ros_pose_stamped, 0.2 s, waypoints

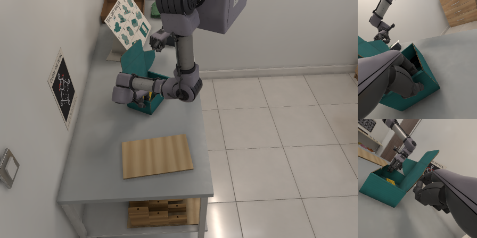R 397 -217 130, 8 53 -85, 12 84 53, 0, tips 33 78 95, 26 110 121, 5 40 64, -11 37 58, -27 36 54. L 290 98 62, 0 -21 -98, 1 98 -21, 3, tips 15 -37 124, 21 -55 126, 5 -55 125, -12 -43 55, -28 -40 50. Base. Camera -367 1013 1110, 32 -62 -72, -90 -44 -2
right_pose: {position: {x: 0.3972, y: -0.2168, z: 0.1296}, orientation: {x: 0.070, y: 0.958, z: 0.276, w: 0.020}}
right_gripper: {position: 0.0000}
right_thumb: {thumb_x: 0.0328, thumb_y: 0.0784, thumb_z: 0.0946}
right_index: {index_x: 0.0264, index_y: 0.1097, index_z: 0.1215}
right_middle: {middle_x: 0.0050, middle_y: 0.0403, middle_z: 0.0641}
right_ring: {ring_x: -0.0112, ring_y: 0.0374, ring_z: 0.0584}
right_little: {little_x: -0.0269, little_y: 0.0363, little_z: 0.0545}
left_pose: {position: {x: 0.2898, y: 0.0984, z: 0.0621}, orientation: {x: 0.003, y: 0.994, z: -0.107, w: 0.001}}
left_gripper: {position: 0.0029}
left_thumb: {thumb_x: 0.0148, thumb_y: -0.0370, thumb_z: 0.1237}
left_index: {index_x: 0.0211, index_y: -0.0547, index_z: 0.1261}
left_middle: {middle_x: 0.0050, middle_y: -0.0551, middle_z: 0.1249}
left_ring: {ring_x: -0.0118, ring_y: -0.0435, ring_z: 0.0555}
left_little: {little_x: -0.0277, little_y: -0.0400, little_z: 0.0505}
base: {forward: 0.0000, left: 0.0000, turn_left: 0.000}

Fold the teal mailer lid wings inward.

right_pose: {position: {x: 0.3695, y: -0.2020, z: 0.1289}, orientation: {x: 0.106, y: 0.950, z: 0.291, w: 0.037}}
right_thumb: {thumb_x: 0.0329, thumb_y: 0.0785, thumb_z: 0.0947}
right_middle: {middle_x: 0.0050, middle_y: 0.0403, middle_z: 0.0640}
right_ring: {ring_x: -0.0110, ring_y: 0.0375, ring_z: 0.0583}
right_little: {little_x: -0.0266, little_y: 0.0364, little_z: 0.0544}
left_pose: {position: {x: 0.2890, y: 0.0981, z: 0.0530}, orientation: {x: 0.002, y: 0.994, z: -0.105, w: 0.002}}
left_gripper: {position: 0.0000}
left_thumb: {thumb_x: 0.0204, thumb_y: -0.0750, thumb_z: 0.1021}
left_index: {index_x: 0.0190, index_y: -0.0312, index_z: 0.1149}
left_middle: {middle_x: 0.0050, middle_y: -0.0366, middle_z: 0.1142}
left_ring: {ring_x: -0.0116, ring_y: -0.0436, ring_z: 0.0555}
left_little: {little_x: -0.0273, little_y: -0.0393, little_z: 0.0509}
base: {forward: -0.0004, left: -0.0001, turn_left: 0.000}
